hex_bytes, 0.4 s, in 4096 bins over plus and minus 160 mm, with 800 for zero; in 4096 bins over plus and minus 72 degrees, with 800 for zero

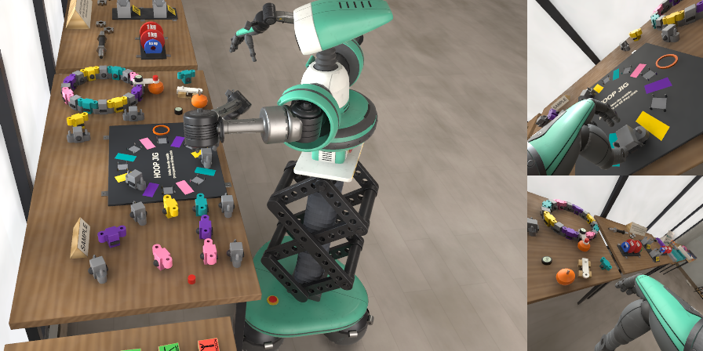R -8 962 2016, 0 100 -1, -78 1 63, 96, tips 15 -12 123, 21 106 124, 4 106 125, -13 107 122, -28 104 102. L -117 1111 1559, -2 100 2, 98 2 19, 45, tips 14 -17 124, 24 -77 126, 7 -77 126, -10 -41 63, -22 -39 58. Base. Camera 1187, 5 62 79, 100 -8 0

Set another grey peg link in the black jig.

80080080080080080000080080080080080080080080080080080080080080080043C54C6C98027F77A476080681A8008007E78008007E780080080180F7FE80180E800800800
